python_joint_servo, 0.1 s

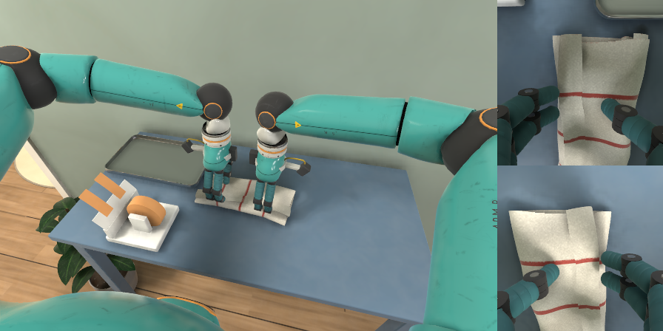R joints 116 48 -88 97 -80 78 76, 489 -54 47, -3 1 -100, -100 5 3, 41, tips 0 -30 145, 12 29 147, -12 29 146. L joints 119 49 -92 97 -78 75 69, 491 62 48, -3 -1 -100, 100 -5 -3, 41, tips 0 30 145, 12 -29 146, -12 -28 147. Torso joints 407. Base. Camera 87 -108 539, 70 17 -69, 24 -97 0
right.servo_j([2.024, 0.830, -1.538, 1.701, -1.405, 1.364, 1.334])
right.gripper.move(0.041)
right.move_thumb(0.000, -0.030, 0.145)
right.move_index(0.012, 0.029, 0.147)
right.move_middle(-0.012, 0.029, 0.146)
left.servo_j([2.073, 0.849, -1.610, 1.701, -1.357, 1.315, 1.198])
left.gripper.move(0.041)
left.move_thumb(0.000, 0.030, 0.145)
left.move_index(0.012, -0.029, 0.146)
left.move_middle(-0.012, -0.028, 0.147)
torso.move(0.407)
base.move(0.000, 0.000, 0.000)

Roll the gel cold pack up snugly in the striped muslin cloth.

right.servo_j([2.016, 0.830, -1.543, 1.714, -1.419, 1.352, 1.346])
right.gripper.move(0.042)
left.servo_j([2.063, 0.848, -1.616, 1.713, -1.373, 1.302, 1.210])
